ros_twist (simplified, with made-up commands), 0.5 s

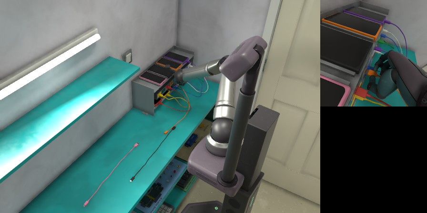R 608 -398 925, 43 3 -90, 9 -100 1, 5, tips 18 33 106, 18 59 108, 7 45 62, -10 43 55, -22 42 51. Base. Camera -342 1022 2165, 46 -61 -64, -79 -61 1

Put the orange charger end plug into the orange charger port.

twist: {linear: {x: 0.009, y: 0.003, z: 0.000}, angular: {x: 0.00, y: 0.00, z: 0.00}}
gripper: {position: 0.000}
thumb: {thumb_x: 0.000, thumb_y: 0.002, thumb_z: -0.001}
index: {index_x: 0.001, index_y: -0.002, index_z: -0.002}
middle: {middle_x: 0.000, middle_y: 0.000, middle_z: 0.000}
ring: {ring_x: 0.000, ring_y: 0.000, ring_z: 0.000}
little: {little_x: 0.000, little_y: 0.000, little_z: 0.000}
cmd_vel: {linear: {x: 0.000, y: 0.000}, angular: {z: 0.000}}
